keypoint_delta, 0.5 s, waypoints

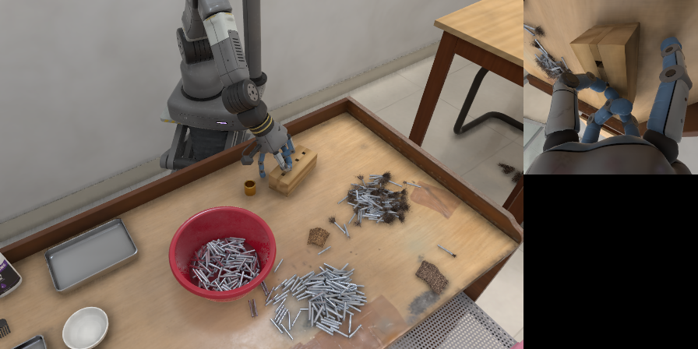R 64 743 748, 52 85 -7, 0 8 100, 2, tips 0 -18 112, 81 0 119, 0 -3 113, 17 0 79. Camera 797, -1 72 69, 100 1 0

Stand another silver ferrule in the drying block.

R497478500504491419502505581t500468511i516500490m500558509r394500535
